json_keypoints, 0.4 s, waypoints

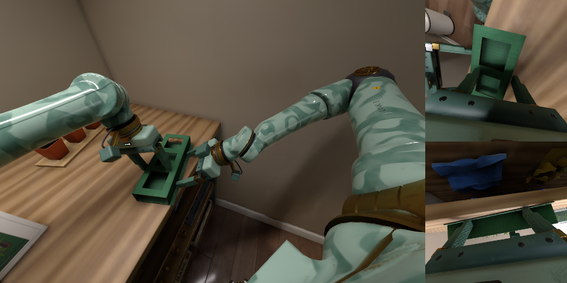R 477 -134 15, 53 61 -58, -75 66 0, 110. L 504 -52 56, -15 -18 -97, 64 73 -23, 69. Base. Camera 197 -47 381, 62 -41 -67, -56 -83 0
{"right": {"points": [412.7, -207.5, 84.7, 525.9, -176.4, 15.1, 427.8, -91.1, 15.1]}, "left": {"points": [521.2, -30.6, 172.4, 532.3, -19.5, 45.4, 474.9, -84.8, 66.1]}, "base": [0.0, 0.0, 0.000]}

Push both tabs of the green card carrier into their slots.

{"right": {"points": [413.2, -207.8, 87.8, 525.3, -178.9, 15.7, 427.5, -93.3, 14.9]}, "left": {"points": [522.4, -30.7, 174.9, 533.3, -19.7, 47.8, 475.9, -84.9, 68.6]}, "base": [0.1, 0.1, 0.000]}
